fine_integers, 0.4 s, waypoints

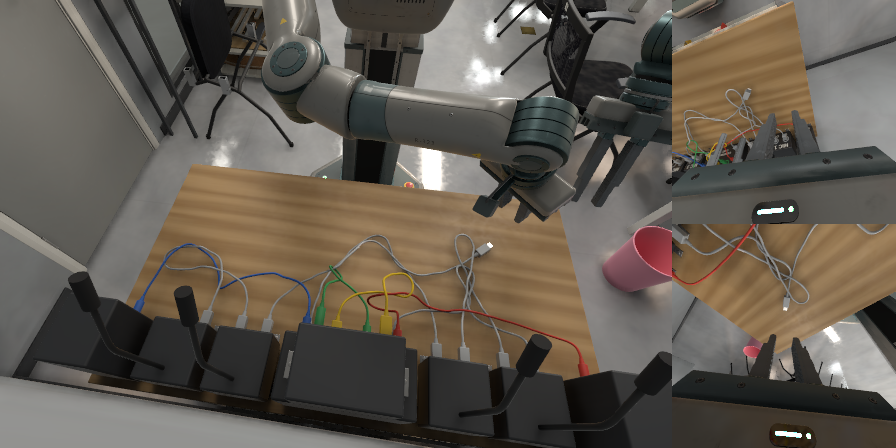R 541 268 178, -26 33 -91, -77 -64 -1, 30. L 504 402 189, 45 -8 -89, 18 98 1, 30. Base. Camera 931 -12 693, -52 -7 -85, -13 99 0
54061,26830,17781,-26208,12320,5752,2954,50394,40197,18894,2473,26516,-505,2954,0,0,0

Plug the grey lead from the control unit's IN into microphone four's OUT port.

55234,25952,8136,-26178,12431,5828,2954,50420,40181,18893,2475,26515,-511,2954,3,-2,-3
